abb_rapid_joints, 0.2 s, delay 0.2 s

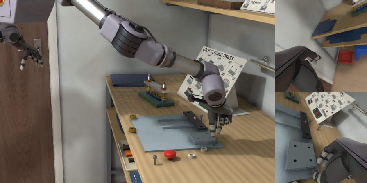R joints -6 59 54 106 -44 -65, 343 -695 67, 4 1 -100, 98 18 4, 22, tips 15 28 124, 22 65 125, 5 65 125, -11 40 66, -27 38 59. L joints -34 33 137 11 -63 26, 320 340 175, 0 0 -100, -100 0 0, 96, tips 15 12 123, 26 -105 124, 5 -106 125, -16 -106 122, -40 -102 103. Torso joints 605. Base. Camera -893 -1273 589, 77 58 -27, 61 -79 1
T_ROB_R: MoveAbsJ [-5.5,59.4,54.2,105.8,-44.2,-65.3], vmax, fine, tool0;
T_ROB_R: g_MoveTo 22.0;
T_ROB_R: Set_thumb [14.8,28.4,124.2];
T_ROB_R: Set_index [22.1,65.3,125.3];
T_ROB_R: Set_middle [5.0,65.4,124.9];
T_ROB_R: Set_ring [-11.3,40.0,66.0];
T_ROB_R: Set_little [-27.1,37.8,59.3];
T_ROB_L: MoveAbsJ [-33.9,32.8,136.8,11.4,-63.5,26.2], vmax, fine, tool0;
T_ROB_L: g_MoveTo 96.0;
T_ROB_L: Set_thumb [15.0,12.0,123.1];
T_ROB_L: Set_index [25.9,-105.4,124.4];
T_ROB_L: Set_middle [5.0,-106.2,125.3];
T_ROB_L: Set_ring [-16.1,-106.4,121.7];
T_ROB_L: Set_little [-39.7,-102.0,103.2];
Set_torso [604.9];
Set_base [0.0,0.0,0.0];

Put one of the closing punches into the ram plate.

T_ROB_R: MoveAbsJ [0.2,56.0,47.2,103.4,-46.7,-70.0], vmax, fine, tool0;
T_ROB_R: g_MoveTo 18.3;
T_ROB_R: Set_thumb [14.8,31.9,124.2];
T_ROB_R: Set_index [22.1,62.3,125.2];
T_ROB_R: Set_middle [5.0,62.9,124.9];
T_ROB_R: Set_ring [-11.3,40.1,65.5];
T_ROB_R: Set_little [-27.1,37.7,59.2];
Set_base [0.1,0.0,0.0];
